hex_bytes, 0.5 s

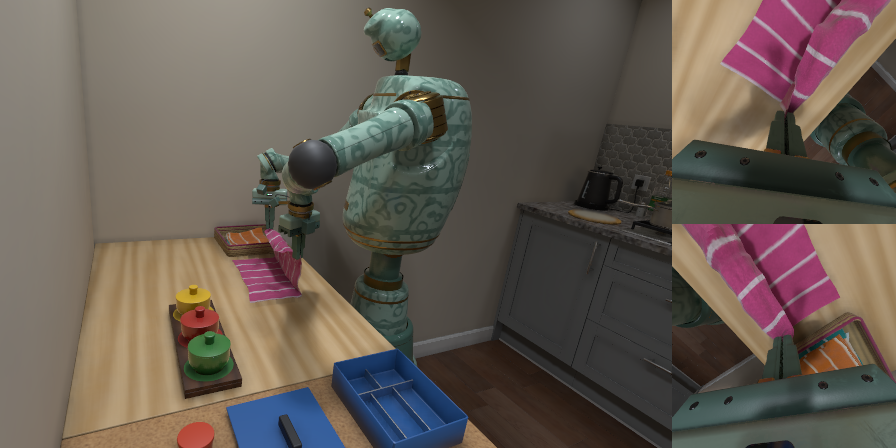R -182 405 1291, 5 100 -5, -100 5 -7, 1. L -66 406 1052, 1 100 9, 66 -8 74, 2. Base. Camera 537, 3 28 96, 99 -10 0

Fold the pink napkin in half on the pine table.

75064180D79B81E7F6FF47499B580D854817803F38800800800
